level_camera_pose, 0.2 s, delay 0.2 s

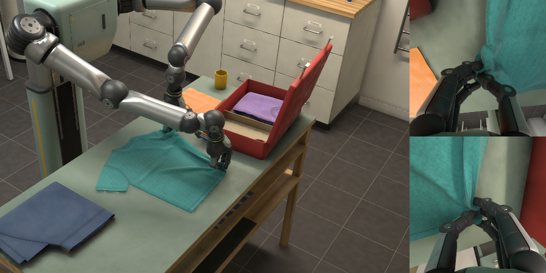R 110 1162 1477, 16 96 24, 53 -29 80, 0, tips 0 -8 146, 23 -1 146, 0 9 149, -23 -2 145. L -78 1147 1685, -5 100 2, -74 -2 -67, 0, tips 0 7 146, 23 -1 145, 0 -11 148, -23 1 145. Base. Camera 1190, 3 58 82, 100 -5 0
R528791619516596524553471580000t500500500i500500500m500500500r500500500 L480787671495600502426498433000t500500500i500500500m500500500r500500500 B500500500

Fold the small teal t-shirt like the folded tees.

R528789618524590536550457575000t500510495i500498499m500488496r500500501 L477782666496599509432504427000t500489495i500501500m500510497
